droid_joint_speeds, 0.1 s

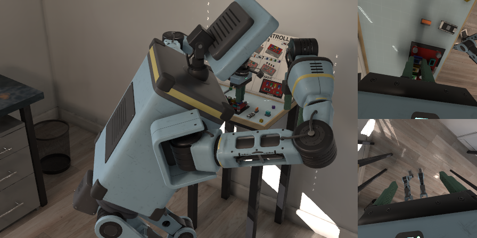R joints 135 31 -65 108 -66 116 -95, 411 -132 1102, 0 0 -100, 0 -100 0, 110. L joints -17 93 44 114 91 -85 -19, 407 475 861, 0 0 -100, -71 -71 0, 20. Torso joints 350. Base. Camera -87 -1296 1757, 11 87 -48, 99 -12 0

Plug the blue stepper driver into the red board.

[0.00, 0.00, 0.00, -0.01, 0.00, 0.00, 0.00, 0.00, -0.03, 0.01, -0.03, -0.01, -0.02, 0.06, 0.00, 0.89, 0.000, 0.000, 0.000, 0.00]
